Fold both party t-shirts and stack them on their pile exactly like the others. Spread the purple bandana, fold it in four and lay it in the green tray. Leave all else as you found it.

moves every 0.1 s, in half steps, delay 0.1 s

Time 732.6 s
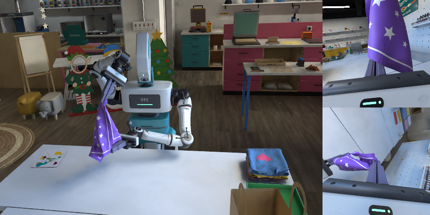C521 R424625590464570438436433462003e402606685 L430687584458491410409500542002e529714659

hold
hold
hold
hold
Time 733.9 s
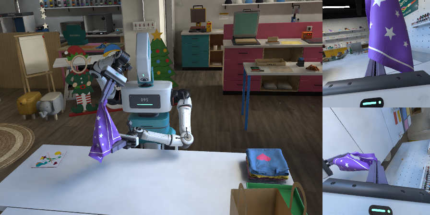C521 R424625590464570438436433462003e402606685 L430687584458491410409500542002e529714659

hold
hold
hold
R499502502500498500500 L508500499500502497500e515492494
R499506502501494498500 L518498499501504493500
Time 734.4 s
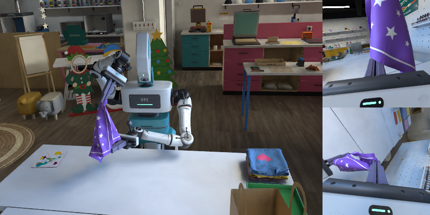C521 R424625590464570438437433462003e402606685 L430687584458491410409500542002e529714659

R498508503501492498500 L528498499502506491500
R496510505504490498500 L537498498501506488500
R496510505504486498500 L544496496502508484500
R498514506502484497500 L547494499504510482500
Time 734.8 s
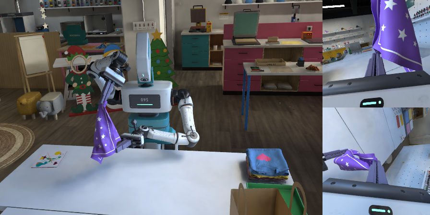C521 R424627591469571437439435456003e398606685 L437687584454496412411507546002e538711657

R498514506502484497500 L547492501505512481500e574454490
R497514508504484498500 L544492502503512480500e571446490
R497514508504484498500 L540490504504512478500
R498514509502484497500 L536488506504512478500
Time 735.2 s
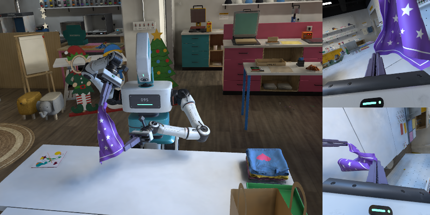C521 R423630593479573435444436447003e390607687 L447685584446505416418519554002e554701655

R498512509502486497500 L532486507503512477500
R498510509504486498500 L529484508503512477500
R498510509504486498500e474504510 L529480508504514478500
R497512510502486497500 L529480508504514478500
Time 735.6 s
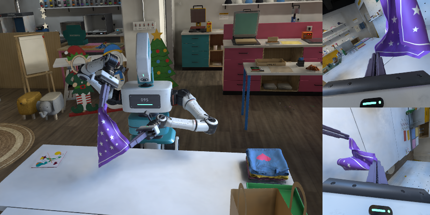C521 R423633594488575435449439440003e383609688 L455682586441517421428531562002e565688654

R499512512502486497500 L528480509504512478500
R498512509504486498500 L527478511504512478500
R497512510504486498500 L527478511504512478500
R499512512502484497500 L527476511504512478500
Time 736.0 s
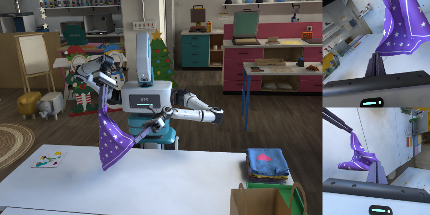C521 R422635597496576435455441433003e377611690 L461677588437529428440540569002e574674656

R499514512502484497500 L524478511504514478500
R499516512504486498500 L524478511504514478500
R500516513504486498500 L526476513504512478500
R499516514502486497500 L525474514504512478500e507454511
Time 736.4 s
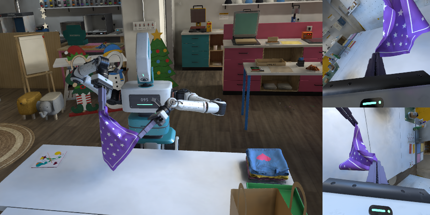C521 R422639599505578437462443427003e370614691 L467672590436542435454547575002e578663658

R497518513502486497500 L523474513504512478500
R497518513504486498500 L525474514503512477500
R500518513504486498500 L525474514503512477500
R500518516502484497500 L522474514504512478500
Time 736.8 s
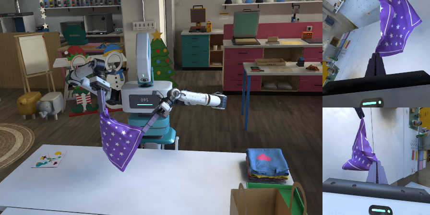C521 R422642602513579440469446422003e365618692 L473666593439554442470552580002e579654660

R499518514502484497500e477512510 L517474514503514480500
R499518514504486498500 L515474514503514480500
R500516513503488500500 L515476514504512478500
R500518513501488498500 L513478513503512477500
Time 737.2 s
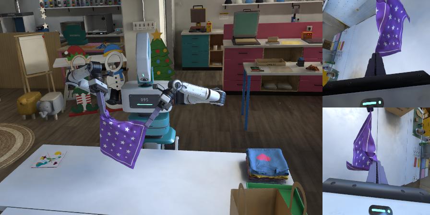C521 R422646606521580443477448418003e360621694 L477660596443565450487553584002e577648660

R499518512502488497500 L510478513503512477500
R499518512504490498500 L510480513504512478500
R501516511503490500500 L510482510503510480500
R503514510501492498500 L508484509501510483500
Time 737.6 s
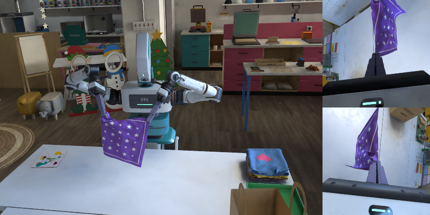C521 R422650608527580447483449415003e357625695 L479655599451575457504552586002e572642658

R499512507501494498500 L504486508503508487500
R499508504501494498500 L503490505502506491500
R500504503 L502496501499502494500
hold
